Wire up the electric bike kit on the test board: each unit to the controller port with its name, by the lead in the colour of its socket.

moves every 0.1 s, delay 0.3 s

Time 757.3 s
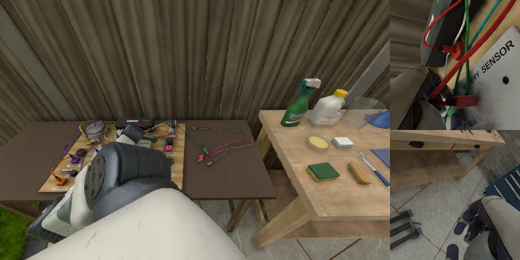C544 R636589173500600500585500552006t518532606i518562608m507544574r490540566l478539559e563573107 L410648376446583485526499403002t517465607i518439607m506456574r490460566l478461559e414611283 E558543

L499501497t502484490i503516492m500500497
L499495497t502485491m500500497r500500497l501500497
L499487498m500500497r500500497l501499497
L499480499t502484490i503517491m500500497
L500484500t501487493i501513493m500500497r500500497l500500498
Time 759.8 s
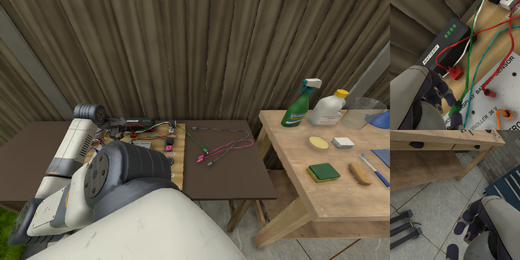C544 R636589173500600500585500552006t518532606i518562608m507544574r490540566l478539559e563573106 L412632374489598486485485402002t518465606i519441607m506455563r490457556l478458551e409605280 E558543

L501496499496512483500
L500498499496512483500
L500502499496512483500
L500506499497511484500
L501509499497511484500
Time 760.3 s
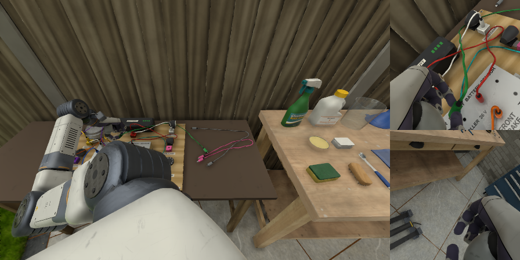C544 R636589173500600500585500552006t518532606i518562608m507544574r490540566l478539559e563573106 L413630373514597480462487408002t518465606i519441607m506455563r490457556l478458551e408603285 E558543

L500510499496511484500e500496520
L500511499496512484500e501494523
L500509499497510486500
L501507500498508488500
L500504500499505492500
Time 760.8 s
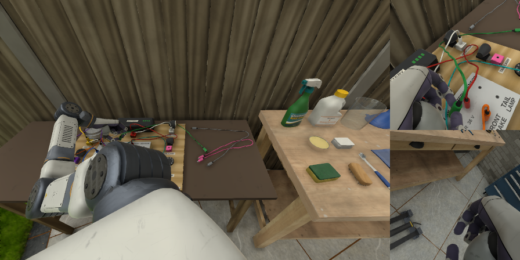C544 R636589173500600500585500552006t518532606i518562608m507544574r490540566l478539559e563573106 L414632372536588470442495419002t518465606i519441607m506455563r490457556l478458551e408602294 E558543

hold
L500500499500501500500
hold
hold
hold
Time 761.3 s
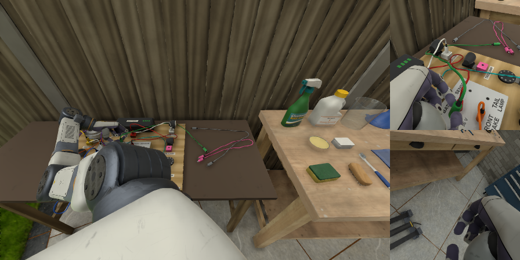C544 R636589173500600500585500552006t518532606i518562608m507544574r490540566l478539559e563573105 L415635372547580462433504426002t518465606i519441607m506455563r490457556l478458551e409601302 E558543

hold
L498513502500500499500
L495524504
L495526504
L496518504t500492496i501507496
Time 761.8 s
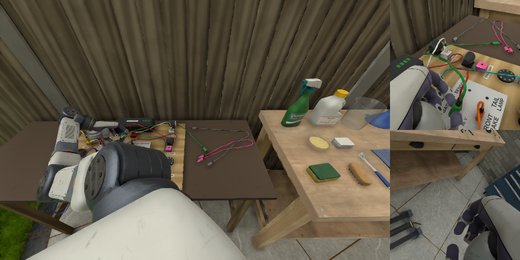C544 R636589173500600500585500552006t518532606i518562608m507544574r490540566l478539559e563573106 L415635372546580462432504427002t518465606i519441607m506455563r490457556l478458551e409601302 E558543

L498512502t500493497i501507497
L499508501
L499506501
L499504501
L499504501
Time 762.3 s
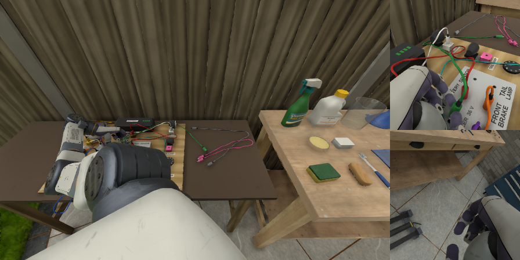C544 R636589173500600500585500552006t518532606i518562608m507544574r490540566l478539559e563573105 L413644373547580461432504427002t518465606i518441607m506455563r490457556l478458551e411601306 E558543

L499504501
Lt501491496i502508496
Lt501489495i502510495
Lt501488494i502511494
Lt500491496i501507497
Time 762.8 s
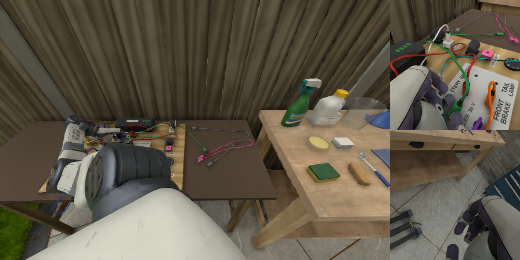C544 R636589173500600500585500552006t518532606i518562608m507544574r490540566l478539559e563573106 L412646374546580462432504427002t518465606i518442608m506455563r490457556l478458551e412601308 E558543

Lt500492496i501507497
Lt499500502i500501503m500501512r500503510l501503509
Lt499498502i500502502
Lt499497501i500503501
L499497501t500509500i499490500
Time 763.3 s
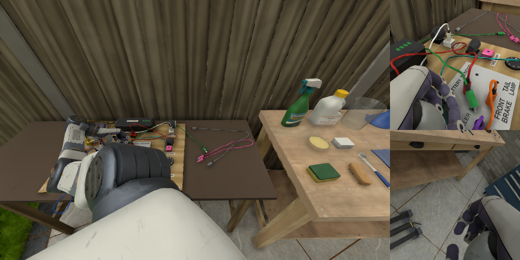C544 R636589173500600500585500552006t518532606i518562608m507544574r490540566l478539559e563573106 L412647374546580462432504427000t518458605i520448605m506455563r490457556l478458551e412601308 E558543

L497488502t500514499i498488499
L495478504500499501500t500515499
L494471504500496503500t500510500
L496470502499493506500t500501500i500499500
L498471500498488509500t500496500
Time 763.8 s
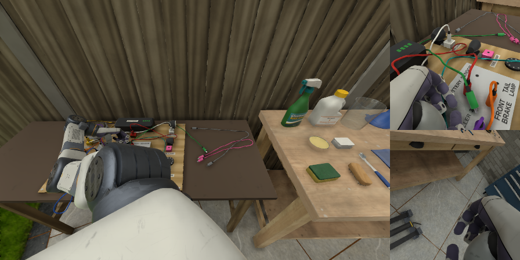C544 R636589173500600500585500552006t518532606i518562608m507544574r490540566l478539559e563573106 L412645374547580462432504427003t518466606i518440608m507456575r490460566l479461560e411601308 E558543

L501474499498486511500
L502478497499484512500
L503481497499484512500
L503486497499484512500
L504491497498484512500
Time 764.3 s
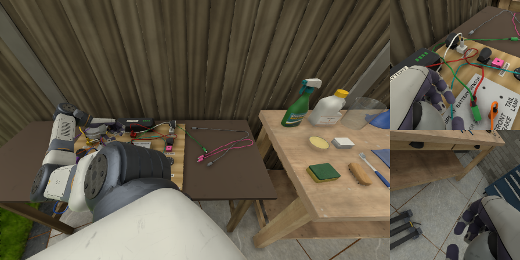C544 R636589173500600500585500552006t518532606i518562608m507544574r490540566l478539559e563573106 L410631375542584467444496418010t518471606i518436608m507456575r490460566l479461560e407599300 E558543

L505496496498484512500e503508482
L505499496498484512500e507513486
L505501497499484512500
L504502497498484512500
L504502496498485512500
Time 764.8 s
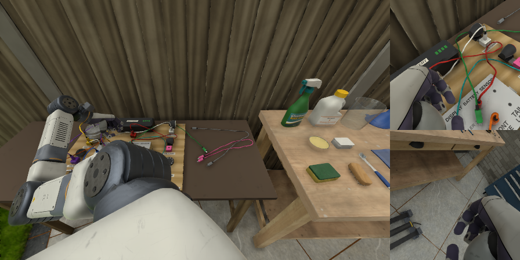C544 R636589173500600500585500552006t518532606i518562608m507544574r490540566l478539559e563573106 L411625374531592475470484406010t518471606i518436608m507456575r490460566l479461560e406600288 E558543

L505502496498485512500e506508493
L505502496498484512500e510514497
L505502497498484512500e508511499
L505502497498484513500
L505502497498485513500
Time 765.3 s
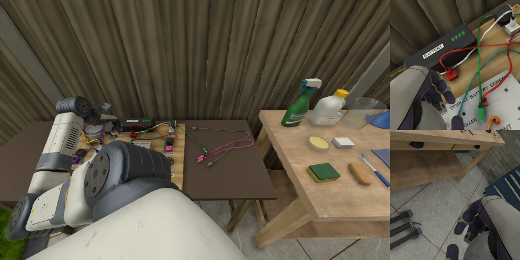C544 R636589173500600500585500552006t518532606i518562608m507544574r490540566l478539559e563573106 L413626372518596479500479402010t518471606i518436608m507456575r490460566l479461560e408603282 E558543

L505502496498484513500
L505503497499484512500
L505505497499484512500
L505507497498485512500
L505507497498485513500
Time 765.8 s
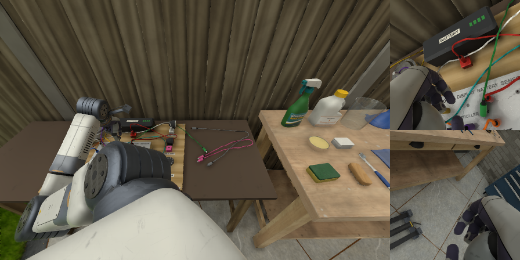C544 R636589173500600500585500552006t518532606i518562608m507544574r490540566l478539559e563573106 L415627371502598479531480407010t518471606i518436608m507456575r490460566l479461560e410606282 E558543

L504508497498485512500
L504508497498484512500
L505508498498484512500
L505507498498484513500
L505507498498484513500e495489522
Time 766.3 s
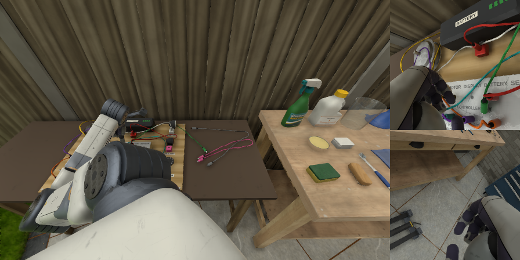C544 R636589173500600500585500552006t518532606i518562608m507544574r490540566l478539559e563573106 L417630369488596476558488420010t518471606i518436608m507456575r490460566l479461560e410606286 E558543

L504507498499485512500e476455530
L503507497498486511500e466428538
L502506497498488509500e475431539
L502504498499491506500e490454531
L502502499500495503500e497478516
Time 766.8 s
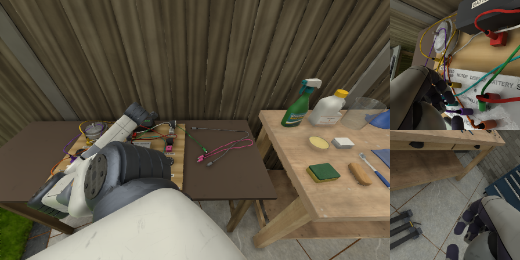C544 R636589173500600500585500552006t518532606i518562608m507544574r490540566l478539559e563573105 L418634368475592469579501439010t518471606i518436608m507456575r490460566l479461560e407600296 E558543

hold
hold
hold
L501506507501498501500t500499500
L502512513502496502500t500498499i500503499m500500499l500500499
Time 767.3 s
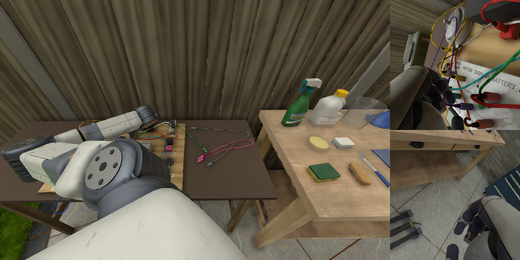C544 R636589173500600500585500552006t518532606i518562608m507544574r490540566l478539559e563573105 L419635366470589465586508449010t518471606i518436608m507456575r490460566l479461560e401580309 E558543

L503516515503495502500t500501500i500501500l501500500
L502517512503495502500t500501501l501500500
L500514507m500500501
L499512502t502500501
L498510498
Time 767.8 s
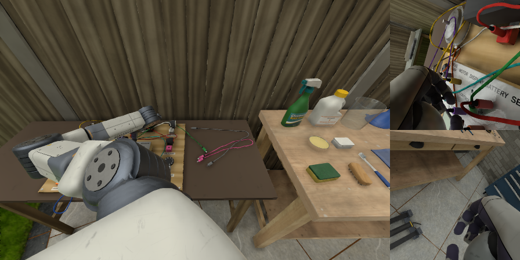C544 R636589173500600500585500552006t518532606i518562608m507544574r490540566l478539559e563573106 L420639370470589465588511453008t516469605i518437607m507456574r490460566l479461559e403582313 E558543

L498509497
L497508497
L497508497
hold
hold
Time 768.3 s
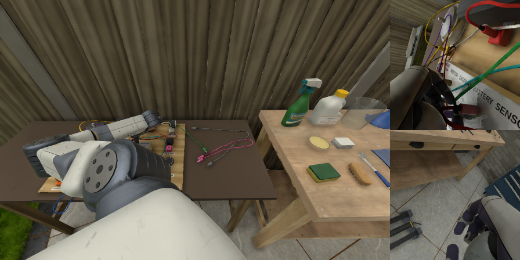C544 R636589173500600500585500552006t518532606i518562608m507544574r490540566l478539559e563573106 L419645371470589466589513455008t518470606i518437608m507456575r490460566l479461560e405584314 E558543

L500500500
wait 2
L500500500501500500500t500495500i501505500
hold
Li501505500
Lt500500499i499500500
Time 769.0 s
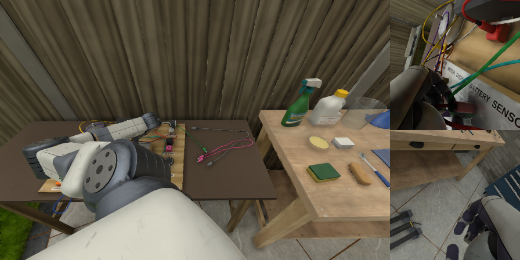C544 R636589173500600500585500552006t518532606i518562608m507544574r490540566l478539559e563573106 L419647370470589466589513455008t518470606i518437608m507456575r490460566l479461560e405585313 E558543

Lt501491494i502510494m500500498r500500499l500500499
L500499500t502479487i504520486m500500497r500500497l500500497
L501495501t504473481i506526479m500500497
L501491501t504473480m500500497r500500497l501500497e499495501
L501486501t504472479i506527478m500500497r500500497e498493501
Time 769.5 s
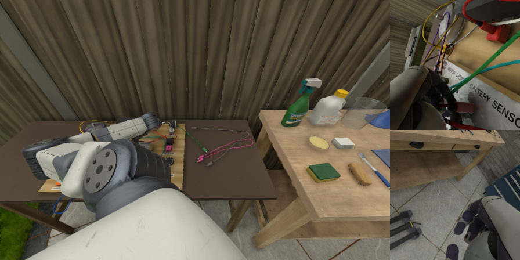C544 R636589173500600500585500552006t518532606i518562608m507544574r490540566l478539559e563573106 L419647370470589467589513455002t518466605i519442607m507456573r490460565l479461559e405585313 E558543

L501482501t503475483i505525482m500500497l501499498e497493500
L501479501t503479486i505522485m500500497r500500497l500500498e497492501
L501478501500499500500t502484489i504518488m500500497l500500498e496483505
L501485501t501487492i503515491m500500497r500499497l500500498e497485505
L501494500500500500500m500500497r500499497l500499498e498491503
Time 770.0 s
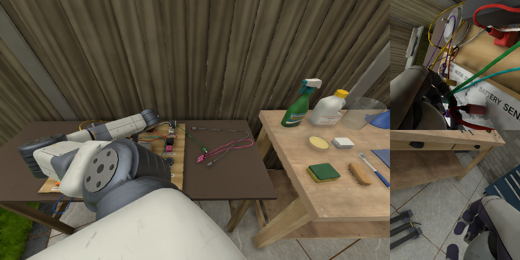C544 R636589173500600500585500552006t518532606i518562608m507544574r490540566l478539559e563573106 L419641371470590467589513455001t518465607i519442609m507456569r490460561l479460555e404583313 E558543

L500499500
Li503514491m500499498r500499498l500499499
hold
hold
L499498500500504498500r500498500l500499499
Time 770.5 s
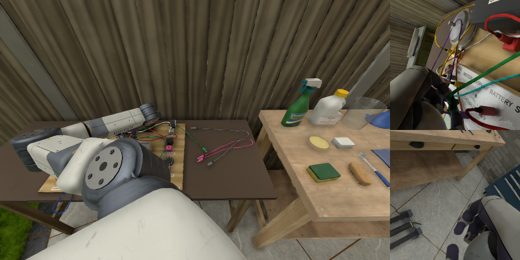C544 R636589173500600500585500552006t518532606i518562608m507544574r490540566l478539559e563573106 L419635371470590467589513456001t518465607i518442609m507456564r490459557l479460552e403577314 E558543

L498495500500509495500e495504484
L497492500500514493500e493509474
L497491500501516491500e493512468
L497490500502518491500e494515464
L497490501502518490500e498520464
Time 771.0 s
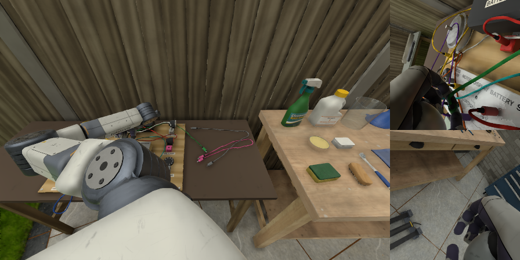C544 R636589173500600500585500552006t518532606i518562608m507544574r490540566l478539559e563573105 L419634371472591469586509449002t518465606i519442609m507455563r490457556l478458551e402578312 E558543

L497492501501518490500e502526463
L497494501501518490500e506529465
L497498500502518491500e509530467
L497499500502519491500e512531470
L496500500501519490500e516531475
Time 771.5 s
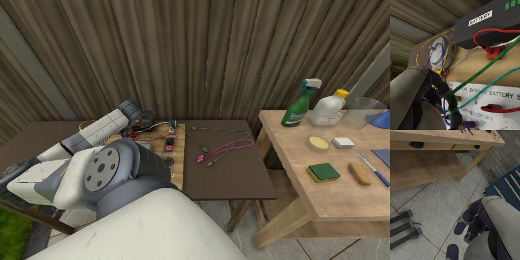C544 R636589173500600500585500552006t518532606i518562608m507544574r490540566l478539559e563573106 L418630372479595478567498426002t518465606i519442609m507455563r490457556l478458551e400587295 E558543

L496500501501518490500e518530480
L496501501501518491500e519528485
L497501501502518491500e514520488
L497501501502518490500
L496500500501518490500t502485491i503515490
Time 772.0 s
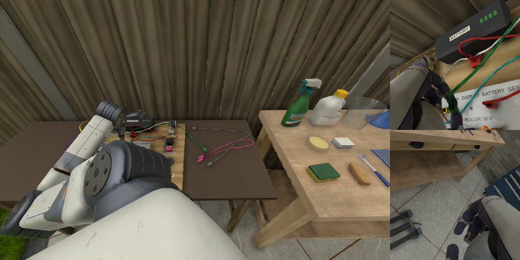C544 R636589173500600500585500552006t518532606i518562608m507544574r490540566l478539559e563573106 L416630373489598485540490409002t518465606i519442609m507455563r490457556l478458551e406601282 E558543

L496500500501519491500r499500499
L496500501501519491500
L496500501502518490500
L496500501501518490500
L496501501501518490500
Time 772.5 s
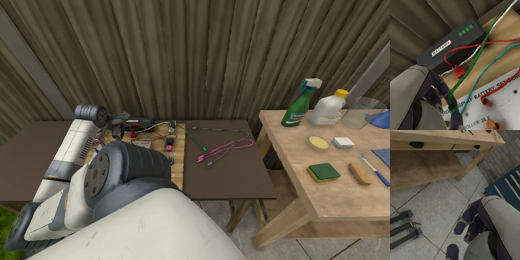C544 R636589173500600500585500552006t518532606i518562608m507544574r490540566l478539559e563573106 L415630373501599488508488401002t518465606i518442609m507455563r490457556l478458551e409605277 E558543

L496501502501518490500t501484490i503516489
L496502502502518490500t501483490i504517489
L497503501502518491500t501483489
L497505501501518491500t502482489i503518488
L497507501501518490500
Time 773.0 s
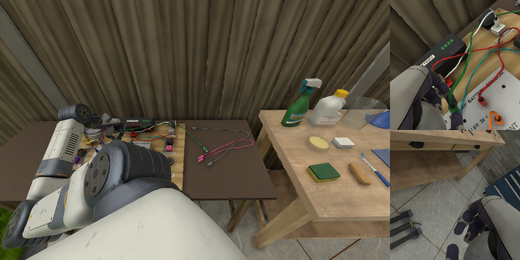C544 R636589173500600500585500552006t518532606i518562608m507544574r490540566l478539559e563573106 L414630374514598488476491403002t518465606i519442609m507455563r490457556l478458550e408603279 E558543

L498508501501518490500
L498508501501518491500
L498508501501518491500
L498508501501517491500
L498507500501514493500i504518487
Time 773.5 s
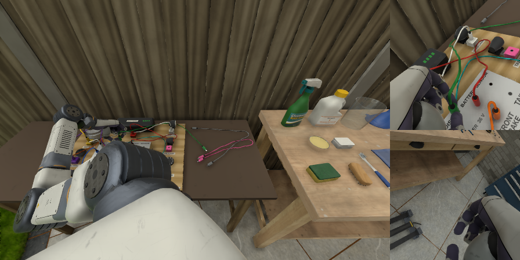C544 R636589173500600500585500552006t518532606i518562608m507544574r490540566l478539559e563573106 L413633374526595483446500416002t518465606i519442609m507455563r490457556l478458550e408603286 E558543

L498505500500511495500t502481488i504519487
L499503500500506497500i504519486
hold
hold
hold
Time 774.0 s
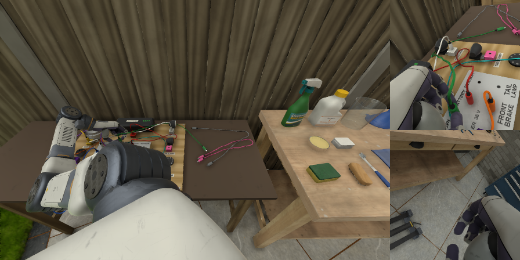C544 R636589173500600500585500552006t518532606i518562608m507544574r490540566l478539559e563573106 L412636374533592477428508431002t518465606i518442609m507455563r490457556l478458550e408601296 E558543

L500508500499502502500
L500515500499504503500
L500518501
L499515502
L498511502
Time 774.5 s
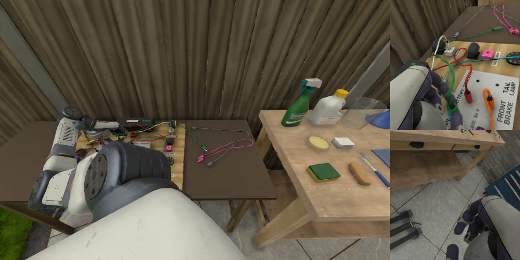C544 R636589173500600500585500552006t518532606i518562608m507544574r490540566l478539559e563573106 L412638374531592476426507433002t518465606i519442609m507455563r490457556l478458550e408601298 E558543

L498508502
L498506501
L499505501
L500505500t502480487i504520486
L500505500
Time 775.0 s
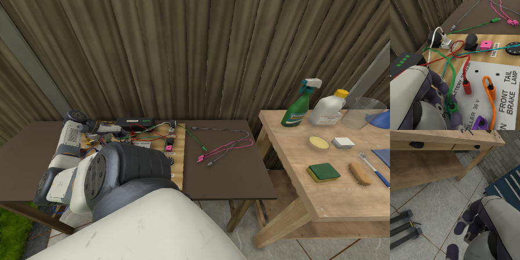C544 R636589173500600500585500552006t518532606i518562608m507544574r490540566l478539559e563573106 L411645375530592475425507434002t518465606i519442609m507455563r490457556l478458550e409602300 E558543

Lt503477485i505523484
Lt503475482i506525481
Lt503472480i506526478
Lt504471479i507527477
hold
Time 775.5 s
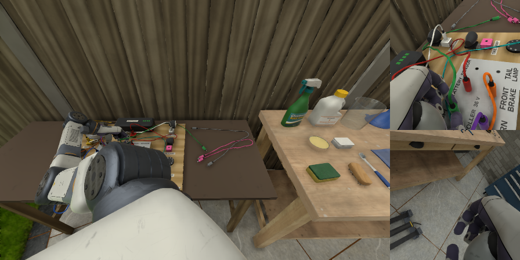C544 R636589173500600500585500552006t518532606i518562608m507544574r490540566l478539559e563573106 L411646375530592475425507434002t518465606i518442609m507455563r490457556l478458550e410602301 E558543

L501503500
hold
hold
hold
hold
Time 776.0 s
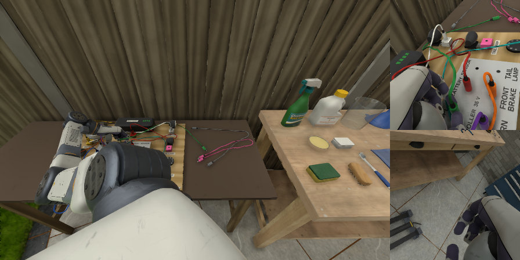C544 R636589173500600500585500552006t518532606i518562608m507544574r490540566l478539559e563573106 L411646375530592475425506434002t519465607i518442609m507455563r490457556l478458550e410602301 E558543

L500503500499501499500
L500504500498501498500
L500505500498500497500
L500507500498498498500
L500507500499496498500
L500508499499494499500
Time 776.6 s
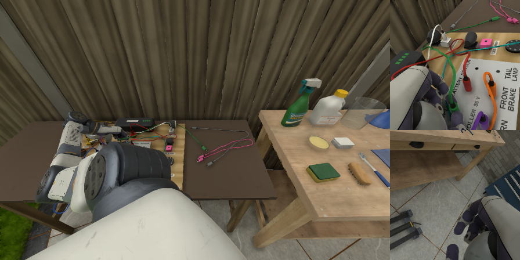C544 R636589173500600500585500552006t518532606i518562608m507544574r490540566l478539559e563573106 L411646375530592474425507435001t519465607i518442609m507455563r490457556l478458550e410601302 E558543

L500508499500492499500
L500507499500491500500
hold
hold
hold
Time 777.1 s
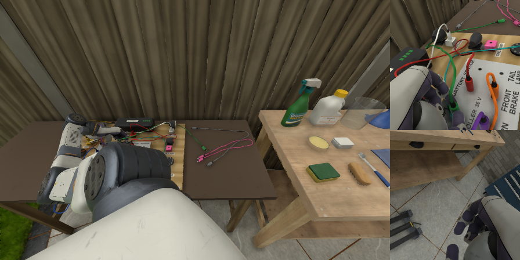C544 R636589173500600500585500552006t518532606i518562608m507544574r490540566l478539559e563573106 L411647376535591476430508429001t521465607i518442608m507455563r490457556l478458550e410603301 E558543

L500507499499499499500
L500508499499498498500
L499508499500497498500
L499509499500497499500
hold
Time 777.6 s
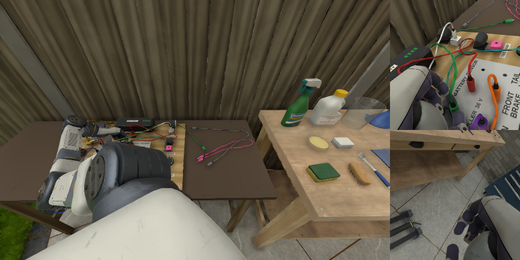C544 R636589173500600500585500552006t518532606i518562608m507544574r490540566l478539559e563573106 L411647376536591478434508426001t522465607i518442608m507455563r490457556l478458550e410604299 E558543

hold
L499509499499499499500
L499510499499498499500t500471477i507528478
L499510499500497499500
L499510499500497499500
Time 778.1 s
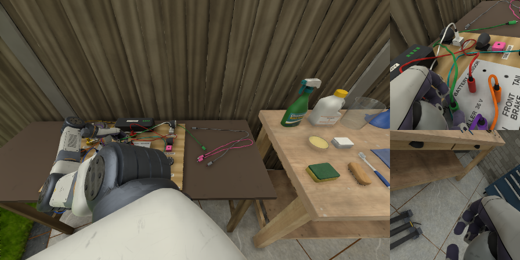C544 R636589173500600500585500552006t518532606i518562608m507544574r490540566l478539559e563573106 L411647376538590479436509424001t522465607i518442608m507455563r490457556l478458550e410605298 E558543

L499510499500497499500
hold
hold
L499511499
L499512499
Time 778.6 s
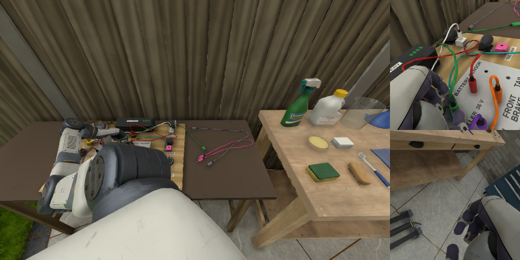C544 R636589173500600500585500552006t518532606i518562608m507544574r490540566l478539559e563573106 L411647376540590481439511422001t522465606i518442608m507455563r490457556l478458550e411605297 E558543

L499513499499498499500
L499513498500497499500
hold
Lt498477482
Lt498483489
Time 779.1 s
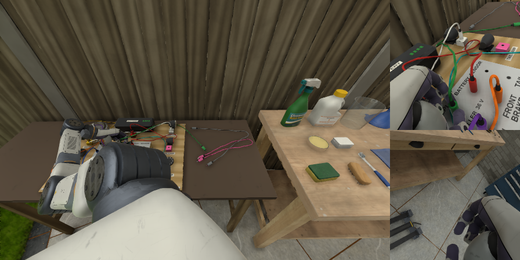C544 R636589173500600500585500552006t518532606i518562608m507544574r490540566l478539559e563573106 L411648376540590482440511421000t524462605i518442608m507455563r490457556l478458550e411606297 E558543

hold
Lt496485489i507529477
hold
Lt496487489i507529477m500500502
L494506496
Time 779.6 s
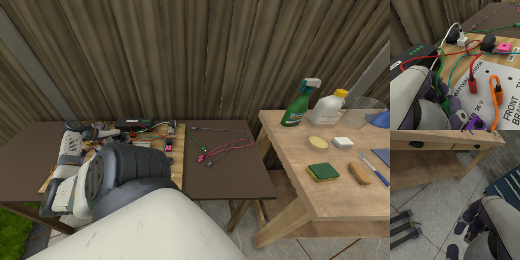C544 R636589173500600500585501552006t518532606i518562608m507544574r490540566l478539559e563573106 L411649376541590483441512420000t527448599i519444607m507455561r490457556l478458550e411607295 E558543

hold
Lt495489491i507528476
L494505495501500502500
L496504495506502504500
L498503495510504505500t496489491i507528475
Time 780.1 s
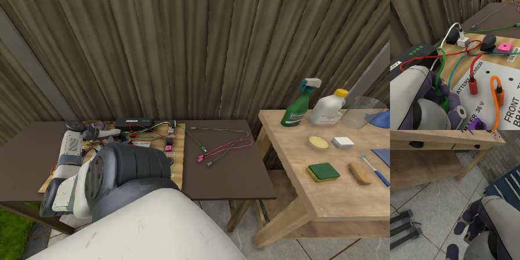C544 R636589173500600500585501552006t518532606i518562608m507544574r490540566l478539559e562573105 L412649376541590483441512420000t527444597i519447608m506454560r490457556l478458550e411607295 E558543

L500502496512505505500
L499501496510503505500
L500499499506502502500t496490494i506521478
Lt495492495i505520480
Lt495491494
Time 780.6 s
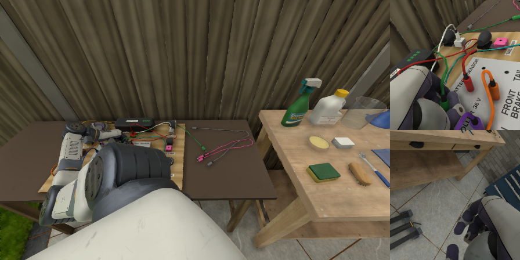C544 R636589173500600500585500552006t518532606i518562608m507544574r490540566l478539559e563573106 L412649375534594493436518426000t527442596i520454606m507455561r490457556l478458550e413609291 E558543

Li506520478
Lt496489492i506521476
Lt496488491i506522475
L500500500499500500500t496492493i506519479m500501502r500500501l500500501
L500499500498500500500t493506503i502504492m500499504r500501504
